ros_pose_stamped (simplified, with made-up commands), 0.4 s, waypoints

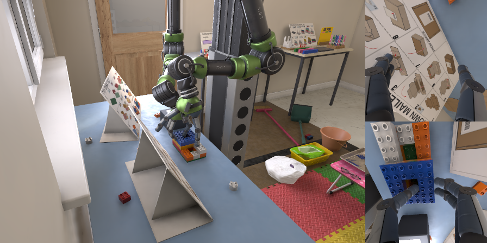R 174 56 74, 0 0 -100, 100 0 0, 30, tips 0 -23 145, 12 24 146, -12 24 146. L 267 252 207, 35 -2 -94, -73 62 -29, 126, tips 0 75 145, 12 -74 147, -12 -74 147. Base. Camera 571 933 660, -38 -80 -47, -91 42 1
right_pose: {position: {x: 0.1740, y: 0.0555, z: 0.0743}, orientation: {x: 0.706, y: 0.708, z: 0.002, w: 0.001}}
right_gripper: {position: 0.0305}
right_thumb: {thumb_x: 0.0000, thumb_y: -0.0234, thumb_z: 0.1448}
right_index: {index_x: 0.0115, index_y: 0.0242, index_z: 0.1461}
right_middle: {middle_x: -0.0115, middle_y: 0.0242, middle_z: 0.1460}
left_pose: {position: {x: 0.2673, y: 0.2518, z: 0.2066}, orientation: {x: -0.429, y: 0.885, z: -0.087, w: 0.157}}
left_gripper: {position: 0.1261}
left_thumb: {thumb_x: 0.0000, thumb_y: 0.0753, thumb_z: 0.1453}
left_index: {index_x: 0.0115, index_y: -0.0735, index_z: 0.1466}
left_middle: {middle_x: -0.0115, middle_y: -0.0741, middle_z: 0.1466}
base: {forward: 0.0000, left: 0.0000, turn_left: 0.000}

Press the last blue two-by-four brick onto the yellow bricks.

right_pose: {position: {x: 0.1488, y: 0.0397, z: 0.0875}, orientation: {x: 0.705, y: 0.707, z: -0.040, w: -0.041}}
right_gripper: {position: 0.0365}
right_thumb: {thumb_x: 0.0000, thumb_y: -0.0279, thumb_z: 0.1448}
right_index: {index_x: 0.0115, index_y: 0.0261, index_z: 0.1461}
right_middle: {middle_x: -0.0115, middle_y: 0.0262, middle_z: 0.1460}
left_pose: {position: {x: 0.2662, y: 0.2506, z: 0.2075}, orientation: {x: -0.430, y: 0.884, z: -0.090, w: 0.160}}
left_thumb: {thumb_x: 0.0000, thumb_y: 0.0752, thumb_z: 0.1450}
left_index: {index_x: 0.0115, index_y: -0.0739, index_z: 0.1465}
left_middle: {middle_x: -0.0115, middle_y: -0.0737, middle_z: 0.1464}
base: {forward: -0.0004, left: -0.0001, turn_left: 0.000}
